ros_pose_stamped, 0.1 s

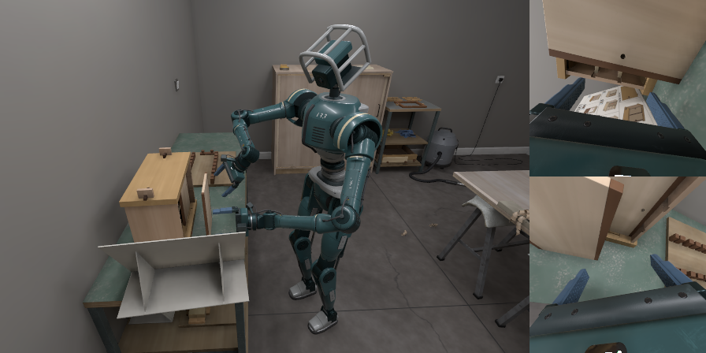R 521 -91 173, 58 -33 -74, 3 -90 43, 110. L 596 123 123, 96 -29 -1, -1 0 -100, 110. Base. Camera 771 1020 840, -34 -80 -49, -92 39 0
right_pose: {position: {x: 0.5206, y: -0.0909, z: 0.1732}, orientation: {x: 0.930, y: 0.083, z: 0.295, w: 0.203}}
right_gripper: {position: 0.1100}
left_pose: {position: {x: 0.5964, y: 0.1228, z: 0.1235}, orientation: {x: -0.422, y: 0.570, z: -0.565, w: 0.421}}
left_gripper: {position: 0.1100}
base: {forward: 0.0000, left: 0.0000, turn_left: 0.000}

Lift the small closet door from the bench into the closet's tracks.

right_pose: {position: {x: 0.5190, y: -0.1063, z: 0.1605}, orientation: {x: 0.905, y: 0.147, z: 0.320, w: 0.237}}
left_pose: {position: {x: 0.5964, y: 0.1228, z: 0.1233}, orientation: {x: -0.422, y: 0.570, z: -0.565, w: 0.421}}
base: {forward: -0.0001, left: -0.0002, turn_left: 0.000}
